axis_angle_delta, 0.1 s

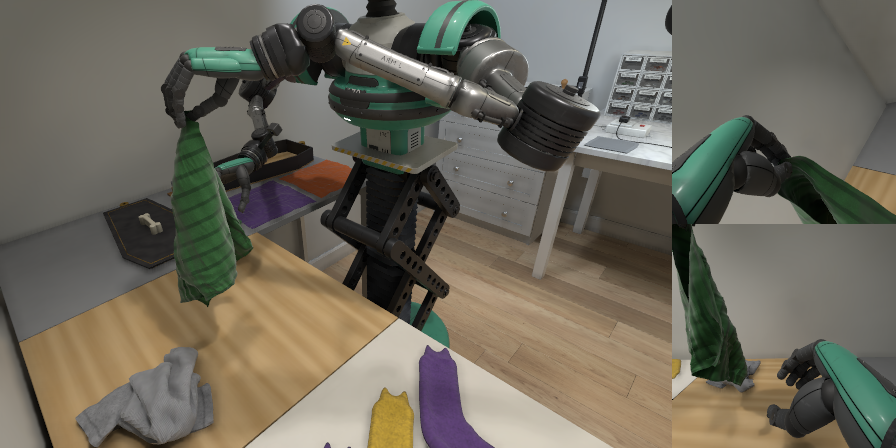R 411 -112 946, 45 62 -64, 89 -26 38, 34, tips 15 22 124, 21 71 125, 4 71 125, -12 72 122, -28 74 109. L 529 54 1192, 45 -35 -82, -65 51 -57, 0, tips 15 -48 121, 18 -59 125, 4 -57 125, -12 -52 122, -28 -53 109. Base. Camera 772 616 1330, -59 -63 -50, -71 70 -5

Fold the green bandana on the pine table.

right position: 0.7 1.2 0.3; rotation: 0.74 0.25 -0.62 8.1; gripper: 3.4; thumb: 0.0 0.0 0.0; index: 0.0 0.0 0.0; middle: 0.0 0.0 0.0; ring: 0.0 0.0 0.0; little: 0.0 0.0 0.0
left position: 0.6 0.1 0.1; rotation: -0.32 -0.88 0.36 0.1; thumb: 0.6 -2.9 -1.8; index: 0.2 2.4 -1.0; middle: 0.1 1.1 -0.6; ring: 0.0 0.0 0.0; little: 0.0 0.0 0.0
base: 0.0 0.0 0.0
